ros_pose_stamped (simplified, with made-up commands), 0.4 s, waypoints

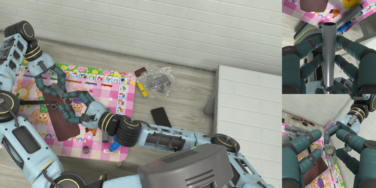R 379 313 543, 41 90 -14, 77 -26 58, 21, tips 19 -19 131, 19 19 131, -19 19 131, -19 -20 131. L 466 374 462, -37 -51 -78, 68 -72 15, 14, tips 19 15 130, 19 -15 131, -19 -15 131, -19 15 131. Camera -101 137 1488, 50 -5 -87, 9 -99 10
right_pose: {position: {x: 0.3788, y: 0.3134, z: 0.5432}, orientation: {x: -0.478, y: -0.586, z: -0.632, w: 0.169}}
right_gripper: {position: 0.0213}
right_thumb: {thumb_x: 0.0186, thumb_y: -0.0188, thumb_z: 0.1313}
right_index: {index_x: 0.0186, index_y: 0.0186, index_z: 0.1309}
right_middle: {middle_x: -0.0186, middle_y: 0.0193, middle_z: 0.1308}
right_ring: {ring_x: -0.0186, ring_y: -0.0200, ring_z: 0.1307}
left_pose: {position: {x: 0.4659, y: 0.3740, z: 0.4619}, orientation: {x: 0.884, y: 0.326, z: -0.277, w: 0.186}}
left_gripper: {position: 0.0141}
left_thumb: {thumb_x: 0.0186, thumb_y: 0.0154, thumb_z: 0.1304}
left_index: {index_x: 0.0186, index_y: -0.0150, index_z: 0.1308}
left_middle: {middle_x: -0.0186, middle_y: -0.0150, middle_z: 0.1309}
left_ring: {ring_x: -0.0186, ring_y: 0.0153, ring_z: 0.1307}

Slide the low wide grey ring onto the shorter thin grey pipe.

right_pose: {position: {x: 0.3855, y: 0.3208, z: 0.5394}, orientation: {x: -0.473, y: -0.584, z: -0.638, w: 0.167}}
right_thumb: {thumb_x: 0.0186, thumb_y: -0.0187, thumb_z: 0.1312}
right_index: {index_x: 0.0186, index_y: 0.0194, index_z: 0.1316}
right_middle: {middle_x: -0.0186, middle_y: 0.0150, middle_z: 0.1294}
right_ring: {ring_x: -0.0186, ring_y: -0.0158, ring_z: 0.1294}
left_pose: {position: {x: 0.4667, y: 0.3739, z: 0.4617}, orientation: {x: 0.885, y: 0.325, z: -0.275, w: 0.188}}
left_gripper: {position: 0.0005}
left_thumb: {thumb_x: 0.0186, thumb_y: -0.0019, thumb_z: 0.1232}
left_index: {index_x: 0.0186, index_y: 0.0155, index_z: 0.1131}
left_middle: {middle_x: -0.0186, middle_y: 0.0158, middle_z: 0.1130}
left_ring: {ring_x: -0.0186, ring_y: -0.0147, ring_z: 0.1137}
